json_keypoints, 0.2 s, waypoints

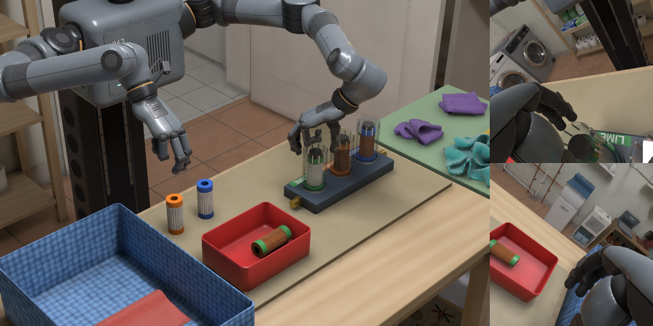R 536 -211 1078, 0 0 -100, 100 0 0, 49, tips 17 14 123, 26 79 125, 6 80 125, -13 40 67. L 597 157 986, 0 0 -100, 72 69 0, 64, tips 22 -6 124, 27 -87 125, 6 -85 125, -13 -42 58. Base. Camera 1738 -1019 1990, -64 54 -54, 65 76 -1
{"right": {"points": [535.2, -210.5, 1197.6, 501.3, -210.7, 1077.4, 570.1, -210.6, 1077.7], "thumb": [16.9, 14.1, 123.4], "index": [26.5, 79.2, 124.7], "middle": [5.6, 79.6, 125.1], "ring": [-13.1, 40.1, 66.7]}, "left": {"points": [597.6, 157.3, 1106.5, 627.8, 186.1, 986.4, 567.1, 128.4, 986.6], "thumb": [22.1, -5.7, 123.9], "index": [27.2, -86.6, 125.0], "middle": [5.6, -85.4, 124.7], "ring": [-13.5, -42.2, 58.4]}, "base": [0.0, 0.0, 0.000]}

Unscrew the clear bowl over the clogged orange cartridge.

{"right": {"points": [535.1, -210.5, 1197.7, 501.1, -210.7, 1077.6, 569.9, -210.6, 1077.8], "thumb": [16.8, 14.3, 123.4], "index": [26.8, 79.5, 124.7], "ring": [-13.2, 40.1, 66.2]}, "left": {"points": [597.7, 161.7, 1126.3, 631.0, 192.6, 1006.2, 563.8, 130.8, 1006.4], "thumb": [18.1, -1.9, 124.1], "index": [27.2, -89.6, 125.0], "middle": [5.6, -90.8, 124.8], "ring": [-13.5, -41.2, 63.3]}, "base": [-0.1, 0.0, 0.000]}
